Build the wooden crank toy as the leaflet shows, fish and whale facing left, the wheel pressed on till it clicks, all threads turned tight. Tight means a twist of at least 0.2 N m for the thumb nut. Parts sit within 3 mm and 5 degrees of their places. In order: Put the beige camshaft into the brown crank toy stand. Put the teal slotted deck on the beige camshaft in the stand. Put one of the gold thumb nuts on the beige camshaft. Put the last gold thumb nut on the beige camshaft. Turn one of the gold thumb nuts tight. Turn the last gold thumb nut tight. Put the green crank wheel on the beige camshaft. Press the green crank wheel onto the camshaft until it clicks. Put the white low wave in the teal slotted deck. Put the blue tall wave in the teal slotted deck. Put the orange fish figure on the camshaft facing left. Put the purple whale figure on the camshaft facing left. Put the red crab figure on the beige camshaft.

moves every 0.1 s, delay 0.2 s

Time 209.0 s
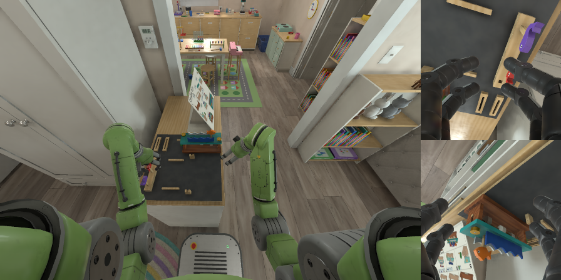C552 R526647345476591535428508431100t518442647i518558647m482558647r482442647e544634259 L428646324502599513402504482028t518522647i518478646m482478646r482522647e445619248

L484510487498508502500
L491506493
hold
L499501498500500500500
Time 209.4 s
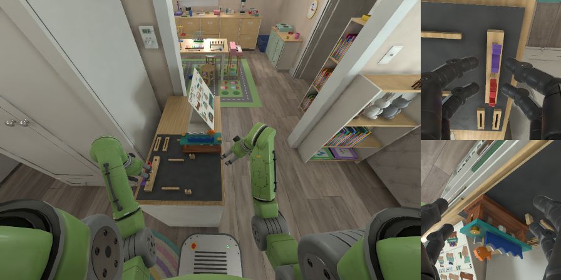C552 R526647345476591535428508431100t518442647i518558647m482558647r482442647e544635259 L419653317501600509400501501028t518522647i518478646m482478646r482522647e445623245

hold
L499503499
L498512499e500502501
L498522498e501505498
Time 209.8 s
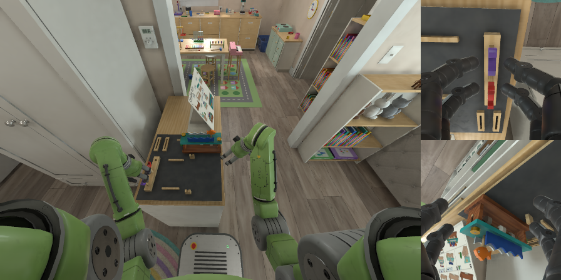C552 R526647345476591535428508431100t518442647i518558647m482558647r482442647e544635259 L418653316500600509400500502028t518522647i518478646m482478646r482522647e445623245

Re502500506 L498525497e502509498
L498522498e502507498
L498512499e500503501
L499505498
